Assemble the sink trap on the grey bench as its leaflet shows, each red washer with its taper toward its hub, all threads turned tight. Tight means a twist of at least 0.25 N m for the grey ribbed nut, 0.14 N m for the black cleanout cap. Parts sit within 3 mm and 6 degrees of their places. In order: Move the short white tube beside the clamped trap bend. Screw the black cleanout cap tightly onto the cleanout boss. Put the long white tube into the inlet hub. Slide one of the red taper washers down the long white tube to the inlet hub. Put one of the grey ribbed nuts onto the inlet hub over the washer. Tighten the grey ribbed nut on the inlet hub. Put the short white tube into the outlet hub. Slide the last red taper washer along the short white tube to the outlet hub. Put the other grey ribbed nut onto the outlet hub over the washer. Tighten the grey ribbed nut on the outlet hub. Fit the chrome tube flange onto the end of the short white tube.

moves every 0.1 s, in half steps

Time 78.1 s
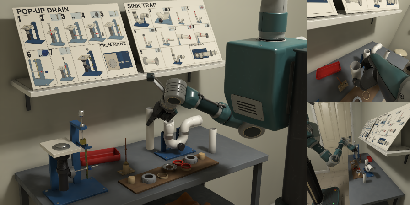C516 R501627637446582521536500593016t515525624i515567626m507544567r490542560l479540554e592622622

R586450605502518500500i501492498r500500499e563478549
R586456605502518500500i501493499m500500498e564476544
R586462603502518498500r500500499e563476540
R581466598500516498500e562474535
R567474580500514500500t500506499i501494499e552478524
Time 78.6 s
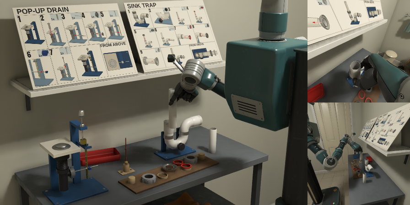C516 R525615667451582529551500586016t515525624i515567626m507544565r490542559l478541553e608617633

R548482556502510500500t500505499i501495499m500500501e538484515
R526490529502506500500m500500502r500500501l500499501e520492508
R510494510
hold
hold
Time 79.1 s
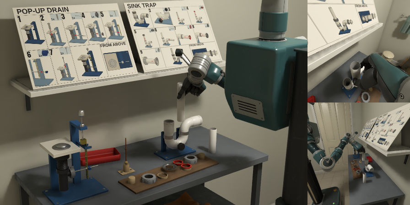C516 R532612675452582531555500584016t515525624i515567626m507544567r490542560l478540554e614614635

hold
R473500509t500507499i501493498
R449500522502502502500i501492498m500500499r500500499
R438500529t501508499l501501499
R449500522t501510498i501491498m500500498r500501498l501501498
